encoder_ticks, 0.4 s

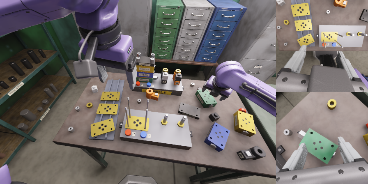R joints 86 66 101 111 -79 -113 -64, 548 -345 73, 38 -28 -88, -59 -81 0, 77. L joints 144 37 84 108 -9 -119 99, 364 82 300, 17 -4 -98, -23 -97 0, 78. Torso joints 642. Base. Camera 129 6 516, 67 5 -74, 8 -100 0
3031,2804,3193,3314,1146,766,1316,77,3686,2465,3001,3273,1945,697,3179,78,642,0,0,2048

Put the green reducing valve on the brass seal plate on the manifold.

3095,2713,3119,3225,1238,622,1627,77,3584,2439,2992,3167,1999,586,2961,78,642,0,0,2048
